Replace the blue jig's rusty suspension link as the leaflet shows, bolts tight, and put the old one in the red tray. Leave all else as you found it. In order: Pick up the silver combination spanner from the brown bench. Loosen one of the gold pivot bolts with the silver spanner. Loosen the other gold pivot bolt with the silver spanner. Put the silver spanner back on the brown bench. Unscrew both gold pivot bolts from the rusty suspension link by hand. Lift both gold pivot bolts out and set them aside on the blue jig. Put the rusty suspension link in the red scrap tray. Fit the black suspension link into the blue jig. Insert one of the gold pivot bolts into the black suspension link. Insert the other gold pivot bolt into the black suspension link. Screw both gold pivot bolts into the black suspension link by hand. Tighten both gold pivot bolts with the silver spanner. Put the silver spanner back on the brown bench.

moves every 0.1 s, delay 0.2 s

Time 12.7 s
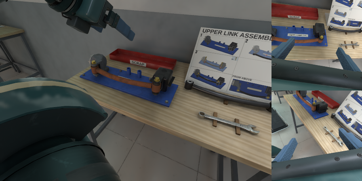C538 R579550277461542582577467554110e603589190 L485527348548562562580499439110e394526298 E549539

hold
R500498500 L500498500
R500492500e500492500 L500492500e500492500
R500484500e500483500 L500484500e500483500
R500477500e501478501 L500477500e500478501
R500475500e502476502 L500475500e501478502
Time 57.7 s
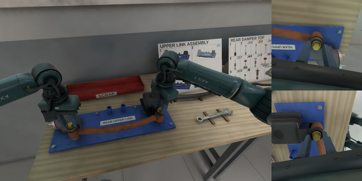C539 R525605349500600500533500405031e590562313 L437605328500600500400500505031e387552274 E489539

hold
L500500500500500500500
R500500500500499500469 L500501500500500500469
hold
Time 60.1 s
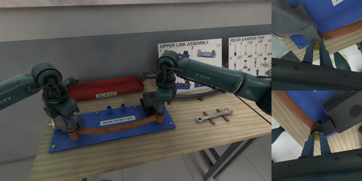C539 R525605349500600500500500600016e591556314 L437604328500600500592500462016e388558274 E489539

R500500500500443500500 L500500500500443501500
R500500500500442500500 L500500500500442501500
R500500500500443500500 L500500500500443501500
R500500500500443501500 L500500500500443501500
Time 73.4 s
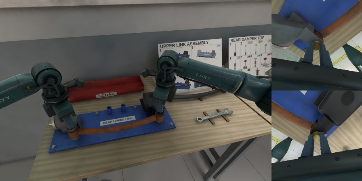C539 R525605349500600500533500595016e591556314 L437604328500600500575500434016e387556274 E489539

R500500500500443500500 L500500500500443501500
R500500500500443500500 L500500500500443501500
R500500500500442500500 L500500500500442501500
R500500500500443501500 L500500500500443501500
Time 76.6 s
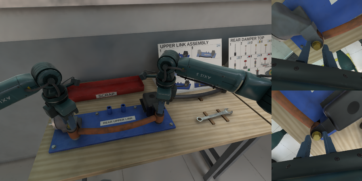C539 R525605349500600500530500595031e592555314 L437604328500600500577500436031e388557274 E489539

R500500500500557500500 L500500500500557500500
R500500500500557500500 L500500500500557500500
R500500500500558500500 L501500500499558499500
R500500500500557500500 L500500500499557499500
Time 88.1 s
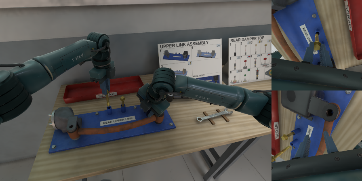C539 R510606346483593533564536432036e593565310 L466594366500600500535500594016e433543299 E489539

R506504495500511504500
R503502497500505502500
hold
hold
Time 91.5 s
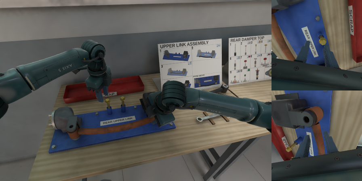C539 R515609341483591539538542418036e598568305 L462598359500599510527490596036e420546296 E489539

L485509461512489498500
L484512462511490498500
L485515464510491497500
L487516467509492497500
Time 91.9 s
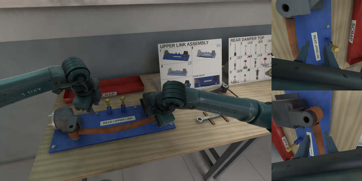C539 R515609341483591539538542418036e598568305 L456601342499596528511472595036e399549285 E489539

L488516470508493498500
L491512478505495499500
L495507486503497499500
L498504493
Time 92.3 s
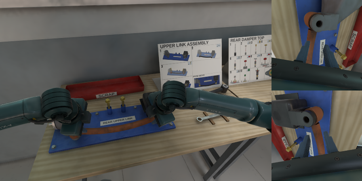C539 R515609341483591539538542418036e598568305 L450607328498591540498459591036e386555273 E489539

hold
hold
hold
hold
hold
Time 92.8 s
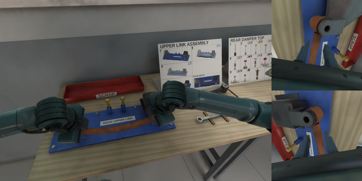C539 R515609341483591539538542418036e598568305 L449609326498591542496458591036e384556270 E489539

R498507502 L500506502
R497513505 L500513504
R497516506 L500516506
R497515506 L500516507
R497514506 L500514506
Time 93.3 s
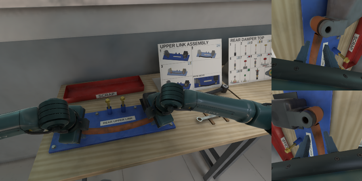C539 R515612342483591539538542418036e597570305 L449611327498591542496458591036e384557270 E489539

R498511505 L500511505
R499506503 L500506502
hold
hold
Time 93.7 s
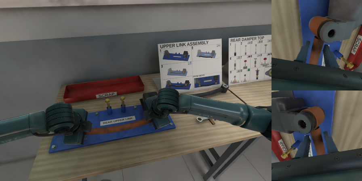C539 R513618345483591539538542418036e596572305 L449617329498591542496458591036e386560270 E489539

R500500499500500500464 L500500500500500500464
hold
hold
L500501499500500500500
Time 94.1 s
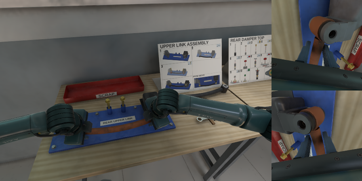C539 R513619345483591539538542418027e596573305 L449618329498591542496458591029e386561270 E489539

hold
hold
R502499494e503497500 L501500492
R503499486e506497498 L503499485e497498497
R505498479 L504499478e496498496
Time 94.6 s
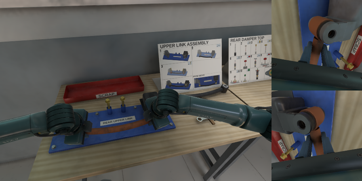C539 R513619345483591539538543418024e596572305 L449618329498591542496458590025e386561270 E489539

R506497476 L505497475e496500495
R505490479 L504489478e496497496
R504479485 L503479484e498492499
R503467492 L502468492e496485501
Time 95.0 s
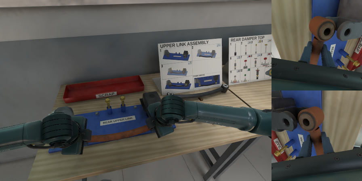C539 R515618335483591538538542418024e599572303 L452617320498591542496458591025e385560269 E489539

R501460500 L500459500e497481503
R498462511 L497460511e500481505
R496469520 L496469519e500483505
R496479519 L496479518
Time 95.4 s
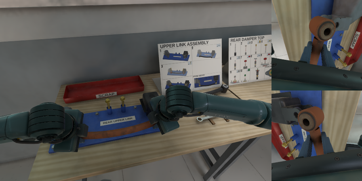C539 R516604333482591538537542417024e600568304 L452603318498591542496458591025e383555269 E489539

R498486513 L497486513
R500491506 L499492506
R500495502
hold
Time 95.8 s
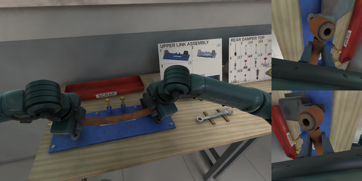C539 R514597340483591538537542417024e597564308 L451595324498591542496458591025e384550271 E489539

hold
B501500500
B509500501
B524500502
B539501504
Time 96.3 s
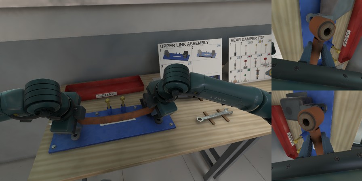C539 R514596340483591538538542417024e597563308 L450595325498591542496458591025e384550271 E489539

B548501504
B548501504
B541500504
B528500503
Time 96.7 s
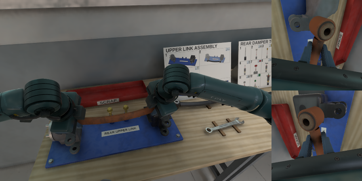C539 R514596340483591538538542417024e597563305 L451595324498591542496458591025e385550268 E489539

B511500501
hold
hold
R497498508 L497498508500500500500 B501500500
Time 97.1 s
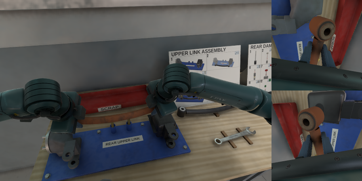C539 R514596340483591538538542417024e597563308 L451595324498591542496458591025e384550271 E489539

R493499521 L492499521
R488499533 L488499533
R485498541 L485499541
R483499547 L483500547
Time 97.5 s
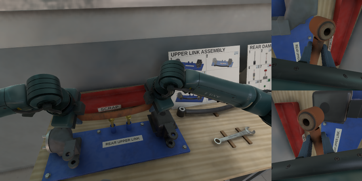C539 R512596346483591538538542417024e594563309 L448595331498591542496458591025e384550271 E489539

R481503551 L481503551e512498513
R481508552 L481508551e515500515
R481511550 L481512550e518505516
R482516549 L482517548e522506519
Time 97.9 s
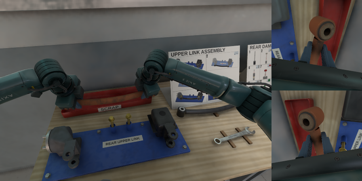C539 R505598364483591538538541417024e583563315 L441597349499591542496458591025e388550275 E489539

R482520547 L483521546500500501500
R484522542500501501500 L485522541
R487522534 L488523534
R492523522 L493524521501501501500
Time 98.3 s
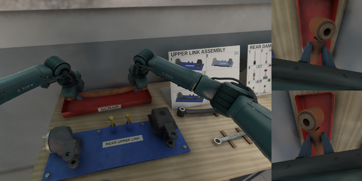C539 R496607388483591538538541417024e566563320 L432606373499591541496459591025e397553283 E489539

R495524512 L496526510
R498526505 L499528504
R499525503 L500527502
R500520502 L501521500
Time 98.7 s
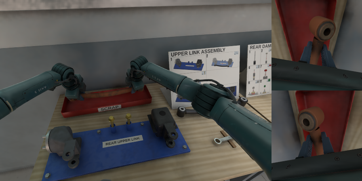C539 R493619397483591538538542417024e553565320 L428617382499591542496458591025e407558288 E489539

R500513500 L501515499
R500509499 L501510499
R500506500 L501508499
R500503500
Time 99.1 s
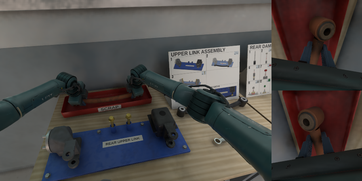C539 R493627398483591538538542417024e549568318 L428626383499591542496458591025e410562289 E489539

L501500498
hold
L501499499
hold
hold
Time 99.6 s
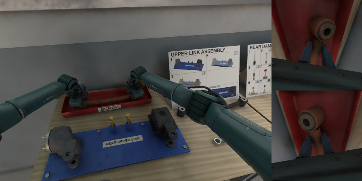C539 R493630398483591538538542418024e548569318 L428628383499591542495458591025e411564289 E489539

R500500500 L501501499
R500502500 L501502499
hold
hold
R500499500500500500500 L500499500500500500500
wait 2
